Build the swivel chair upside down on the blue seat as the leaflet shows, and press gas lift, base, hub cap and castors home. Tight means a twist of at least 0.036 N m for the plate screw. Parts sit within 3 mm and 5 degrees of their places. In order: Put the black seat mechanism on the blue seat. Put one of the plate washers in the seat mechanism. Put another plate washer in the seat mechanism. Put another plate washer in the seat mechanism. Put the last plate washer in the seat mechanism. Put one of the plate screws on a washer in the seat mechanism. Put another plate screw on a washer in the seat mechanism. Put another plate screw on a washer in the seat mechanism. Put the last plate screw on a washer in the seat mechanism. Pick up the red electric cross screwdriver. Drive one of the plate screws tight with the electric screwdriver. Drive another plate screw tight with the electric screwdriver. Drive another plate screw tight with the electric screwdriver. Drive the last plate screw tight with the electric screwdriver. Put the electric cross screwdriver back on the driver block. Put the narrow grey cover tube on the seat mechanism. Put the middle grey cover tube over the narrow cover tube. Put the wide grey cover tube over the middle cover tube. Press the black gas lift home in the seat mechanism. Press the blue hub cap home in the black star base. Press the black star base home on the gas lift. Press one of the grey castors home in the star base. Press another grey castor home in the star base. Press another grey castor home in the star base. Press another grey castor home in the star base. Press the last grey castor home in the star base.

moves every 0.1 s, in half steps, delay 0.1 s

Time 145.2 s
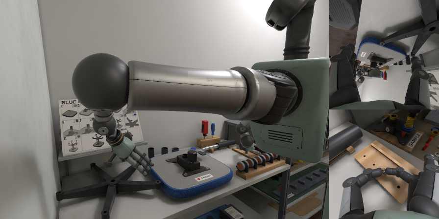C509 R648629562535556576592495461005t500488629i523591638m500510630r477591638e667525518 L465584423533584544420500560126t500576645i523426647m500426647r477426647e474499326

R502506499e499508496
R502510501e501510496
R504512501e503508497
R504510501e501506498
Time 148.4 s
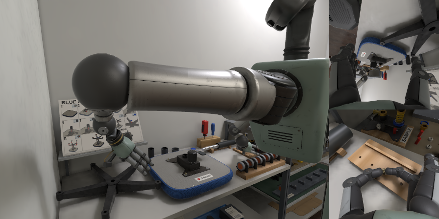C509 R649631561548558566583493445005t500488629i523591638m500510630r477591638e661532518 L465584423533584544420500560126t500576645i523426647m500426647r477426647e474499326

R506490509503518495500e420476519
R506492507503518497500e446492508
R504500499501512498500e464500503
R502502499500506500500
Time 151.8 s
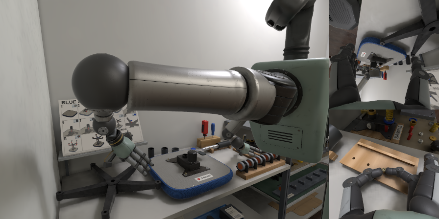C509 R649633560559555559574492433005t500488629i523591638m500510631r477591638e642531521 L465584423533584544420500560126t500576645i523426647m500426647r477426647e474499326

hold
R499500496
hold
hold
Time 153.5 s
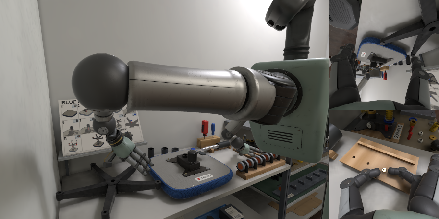C509 R649634560559555559574492433015t500483629i523601631m500516631r477598633e642531521 L465584423533584544420500560126t500576645i523426647m500426647r477426647e474499326

R502492499i500501499
R501482498501500502500
R501470498500502506500r500505495e516472506
R502468499498508517500e533458506
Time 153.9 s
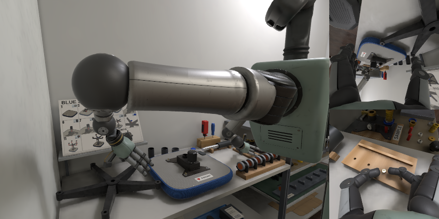C509 R649631559558556559574493433016t500482629i523602629m500516631r477597634e643530522 L465584423533584544420500560126t500576645i523426647m500426647r477426647e474499326

R502472499497516530500e560454501
R502480499496522538500
R502490499494528547500
R502498501491532552500
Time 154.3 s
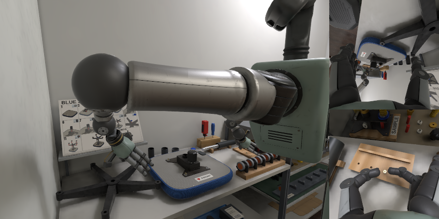C509 R649626559550570550565508424016t500482629i523603629m500516631r477598634e656520522 L465584423533584544420500560126t500576645i523426647m500426647r477426647e474499326

R502500501488536551500
R501502502486538549500
R501502502483540546500
R502502501481542544500
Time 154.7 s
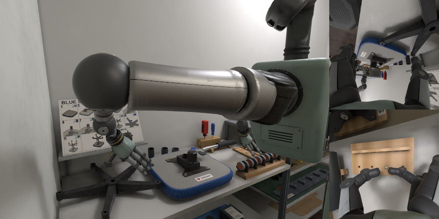C509 R648627559531590531535519408016t500482629i523603629m500516631r477598634e676515516 L465584423533584544420500560126t500576645i523426647m500426647r477426647e474499326

R502502499480542540500
R504502499478540535500
R502502501479538530500
R502502499483530523500
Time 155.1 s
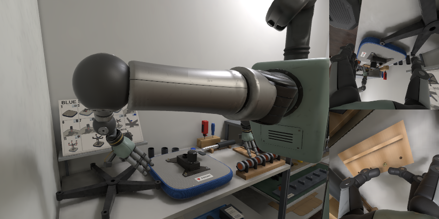C509 R648628559510599509500509400016t500482629i523603629m500516631r477598634e684514511 L465584423533584544420500560126t500576645i523426647m500426647r477426647e474499326

R500500500488518516500
R501498498494510508500
R501498498
hold
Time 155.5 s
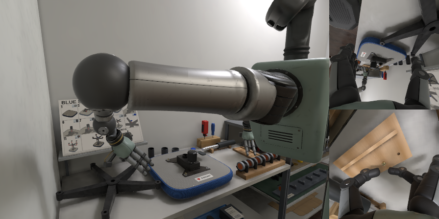C509 R648629559500600500487500401016t500482629i523603629m500516631r477598634e685514511 L465584423533584544420500560126t500576645i523426647m500426647r477426647e474499326

hold
R502504499
R502510499
R501512498
R499510498
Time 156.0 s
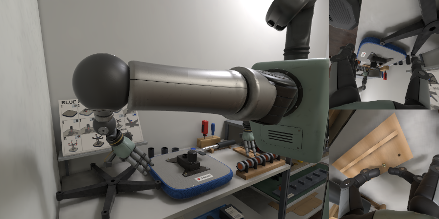C509 R648630560501600500487500401016t500482629i523603629m500516631r477598634e685515511 L465584423533584544420500560126t500576645i523426647m500426647r477426647e474499326

R500512500
R502514499
R501512498
R499506498
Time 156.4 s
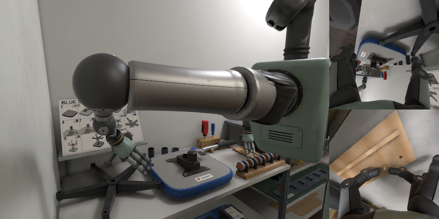C509 R648634560501600500487501401016t500482629i523603629m500516631r477598634e683516512 L465584423533584544420500560126t500576645i523426647m500426647r477426647e474499326

R499502498
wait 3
Rt500504500m500496500
Rt500505500m500495500
Rm500495500
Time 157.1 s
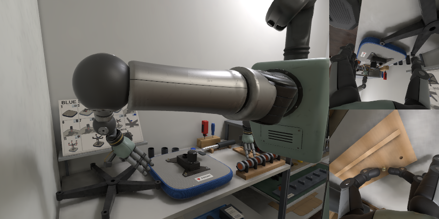C509 R648634560501600501487501401015t500483629i523603629m500515631r477598634e683516512 L465584423533584544420500560126t500576645i523426647m500426647r477426647e474499326

Rt500504500m500495500
Rt500503500m500495500
Rt500503500m500495500
Rt500500499m500498498
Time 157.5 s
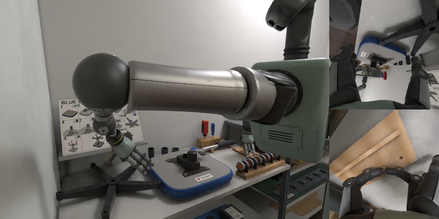C509 R648634560501600501487501401005t500487629i523603629m500510631r477598634e683516512 L465584423533584544420500560126t500576645i523426647m500426647r477426647e474499326

Rt500501498i500496504m500497497r500502498
Ri500494505r500501499
Rt500503499i500494505m500496499r500500499
Rt500503499r500501500
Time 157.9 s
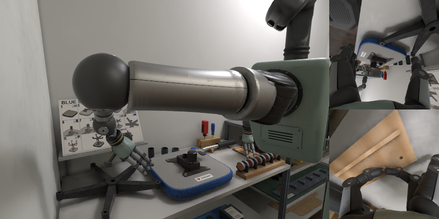C509 R648634560501600501487501401004t500487629i523600632m500509630r477596635e683516512 L465584423533584544420500560126t500576645i523426647m500426647r477426647e474499326

Ri500496503r500501499
hold
Ri500496503r500499500
R501496498i500497502r500497502
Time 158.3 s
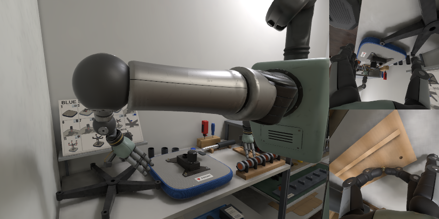C509 R648634560501600501487501401004t500487629i523595636m500509631r477596635e683516512 L465584423533584544420500560126t500576645i523426647m500426647r477426647e474499326

R499492498r500496503
R499486498
R492478492500496500500
R478472481500492500500
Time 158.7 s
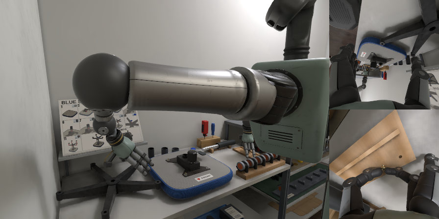C509 R648633559501600500487501401004t500487629i523592638m500509631r477592637e684516512 L465584423533584544420500560126t500576645i523426647m500426647r477426647e474499326

R460466467500486500500
R442460451498480501500
R428458438498476501500
R418462433500472500500e485488512
